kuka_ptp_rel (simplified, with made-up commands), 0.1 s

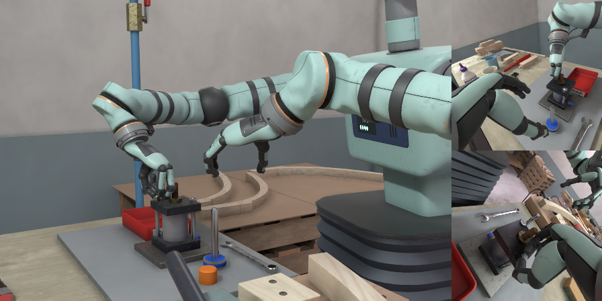R joints 82 30 -54 58 142 -107 -45, 548 -42 112, 0 1 -100, -51 86 1, 5, tips 16 25 91, 16 48 91, 6 38 53. L joints 54 76 -36 130 91 -61 85, 449 129 200, -11 -56 -82, -98 20 0, 60, tips 12 -3 105, 20 -75 105, 6 -76 105. Torso joints 222. Base. Camera 705 865 346, -30 -94 -15, -95 31 0

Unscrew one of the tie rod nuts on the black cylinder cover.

R: GRIP(9.0)
R: SET_thumb({thumb_x -0.2, thumb_y -1.3, thumb_z 0.1})
L: GRIP(60.3)
